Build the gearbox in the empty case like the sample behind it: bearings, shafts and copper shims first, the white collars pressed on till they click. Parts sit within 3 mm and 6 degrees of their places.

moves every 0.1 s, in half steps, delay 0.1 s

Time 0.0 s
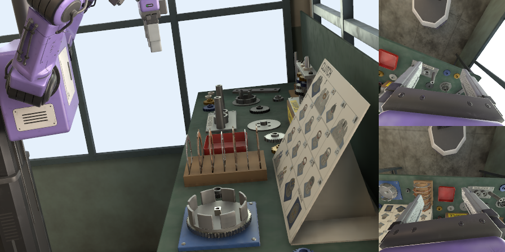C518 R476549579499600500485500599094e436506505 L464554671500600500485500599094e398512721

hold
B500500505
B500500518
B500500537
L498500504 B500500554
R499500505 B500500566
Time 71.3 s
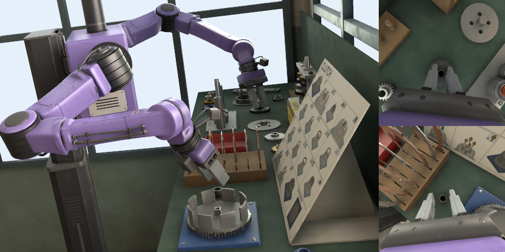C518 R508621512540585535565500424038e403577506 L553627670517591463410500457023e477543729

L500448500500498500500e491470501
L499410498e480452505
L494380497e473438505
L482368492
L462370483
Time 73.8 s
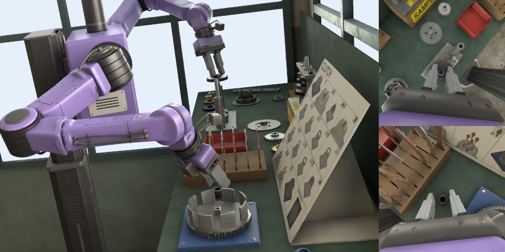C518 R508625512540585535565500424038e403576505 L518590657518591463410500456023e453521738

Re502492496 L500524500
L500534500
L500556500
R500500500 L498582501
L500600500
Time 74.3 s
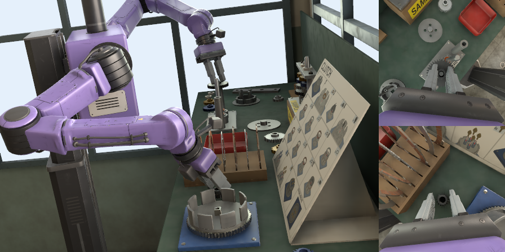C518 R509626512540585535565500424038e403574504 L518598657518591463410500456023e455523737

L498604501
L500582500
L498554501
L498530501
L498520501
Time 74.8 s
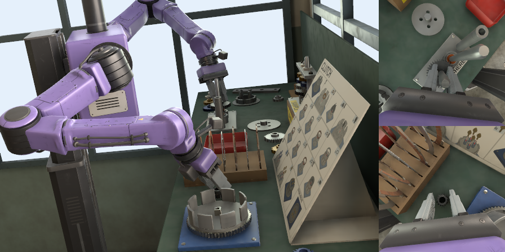C518 R509626512540585535565500424038e403574504 L518615657518591463410500456023e461528736

L500512500
L500506500
hold
hold
R500500500500500500462 L500500500500500500515
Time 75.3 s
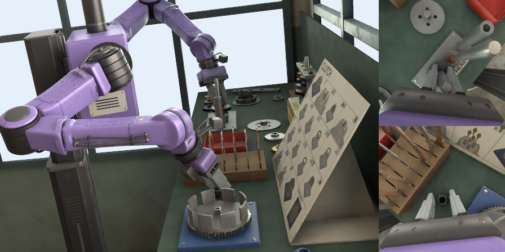C518 R509626512540585535565500424038e403574504 L518617657518591463410500456023e462529736

hold
hold
hold
R500494500e499492498 L500494500
R499464498e498466492 L500462500
R500426500e497454490 L500424500499500498500
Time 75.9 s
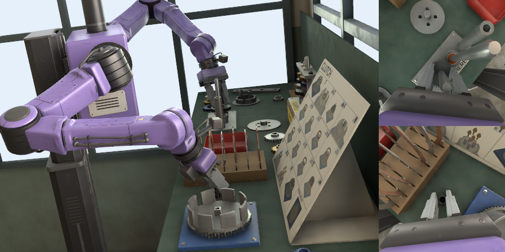C518 R509626512540585535565500424023e404574504 L518617657518591463410500456038e462529736

R498388501 L500386500496500498500
R499368505500500500500 L500368504
R503360512498502501500e510484489 L512372523495500499500
R509360523499504503500e524490481 L524392549495500499500
R519370544496508505500 L542442579495502499500
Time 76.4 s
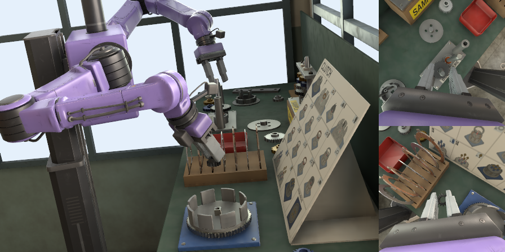C518 R509603513540585534565500424023e403566502 L519594658519590461410500456038e454524739

R528382567495510508500 L554494603495502499500
R534402594493512509500 L563538614495500499500
R541420608495512508500 L569558617495500499500
R542438622497510506500 L578564607496500498500
R540450627498506504500 L588564597496500498500
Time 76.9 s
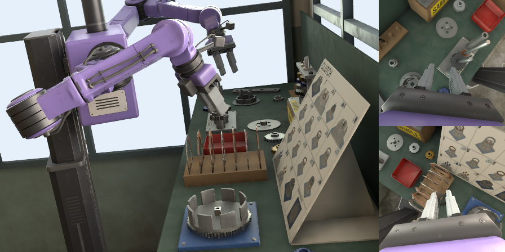C518 R515582528538588527559500419023e415563495 L530595679520588457410499457038e449530744

R538460631498504504500 L601564580495500496500
R536468635 L613564566
R533476638 L623564550495500496500
R530480640500500500500 L629564537
R523484642500500500500 L630562528495498496500
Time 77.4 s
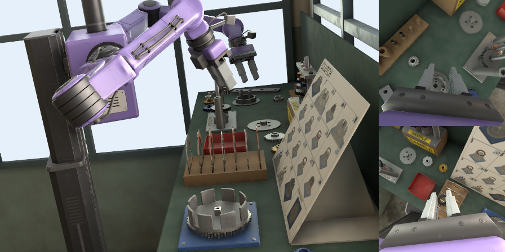C518 R522575555536590525557500418023e443558487 L552608694521586454410499457038e460538741

R517488643 L626560521
R511492644501502502500 L602556516497498495500
R505496646503504501500e658468567 L575550509
R498500645502506499500e652472580 L541534503498500497500
R491502645503506498500e643478597
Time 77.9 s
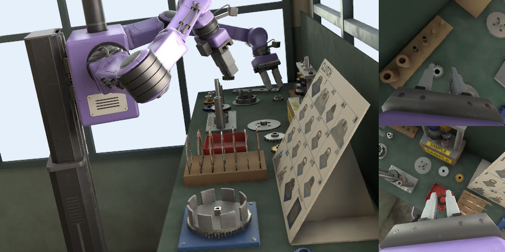C518 R525573584536590524556500417023e476550494 L573619698522585452410500457038e478549728

R485504644502508496500 L506504499
R483506645504508495500
R483508645504510495500
R483508645506510494500
R482508643505510492500
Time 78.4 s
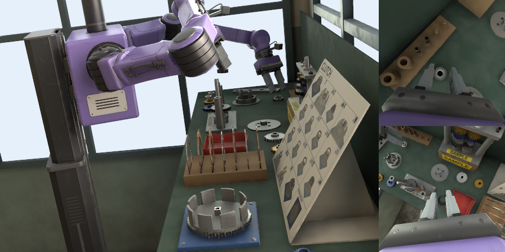C518 R522574613539589523551500414023e503544516 L574621698523585452410500457038e481552726

R482510643506510490500
R482516638506508490500
R484524630506508490500
R489538599505506492500e523510605
R494546564
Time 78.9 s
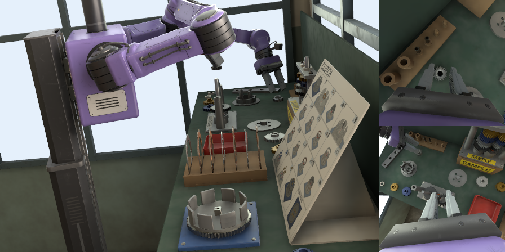C518 R519577641546586523545499411023e516539546 L574621698523585452410500457038e481552726

R498538529502502496500
hold
hold
hold
hold
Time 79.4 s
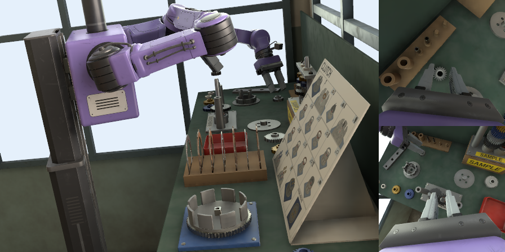C518 R518582647548585523544500410023e518541555 L574621698523585452410500457038e481552726

R499502503500492500500
R498504504500484500500
R497508502500484500500
R498512501
R498516501
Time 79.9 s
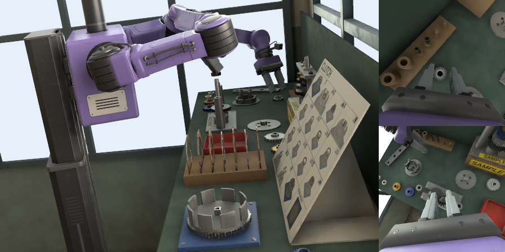C518 R518583647546585526550500413023e518543553 L574621698523585452410500457038e481552726

R500522500500498500500
R500526500
R499534498
R499552498
R499574498
